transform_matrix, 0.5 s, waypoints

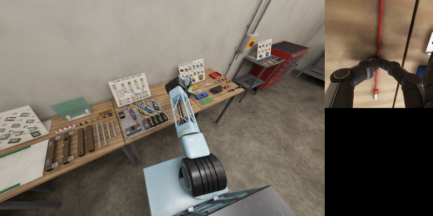R 877 -403 884, 5 -20 -98, 19 -96 20, 0, tips 0 -10 174, 30 110 169, 0 9 178, -30 110 168. Base. Head -17 49. Camera 15 180 1835, 63 -20 -75, -30 -96 0
matrix: 0.980 0.194 0.049 0.877 0.200 -0.960 -0.196 -0.403 0.009 0.202 -0.979 0.884; gripper: 0.000; thumb: 0.000 -0.010 0.174; index: 0.030 0.110 0.169; middle: 0.000 0.009 0.178; ring: -0.030 0.110 0.168
base: 0.000 0.000 0.000
head: -0.301 0.850

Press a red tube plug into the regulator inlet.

matrix: 0.980 0.196 0.046 0.798 0.201 -0.960 -0.194 -0.420 0.006 0.199 -0.980 0.884; thumb: 0.000 0.011 0.163; index: 0.030 0.105 0.171; middle: 0.000 -0.027 0.156; ring: -0.030 0.099 0.175
base: 0.000 0.000 -0.001
head: -0.298 0.850
